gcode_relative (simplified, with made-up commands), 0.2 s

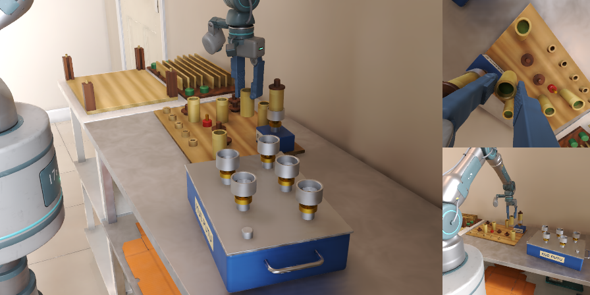R 634 183 149, 1 0 -100, -71 71 -1, 36. Base. Camera 456 -1042 572, 9 90 -43, 99 -10 -1

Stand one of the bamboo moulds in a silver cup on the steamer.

G91 G1 X1.1 Y-18.3 Z52.1 A0.0 B0.0 C0.0 S26.1
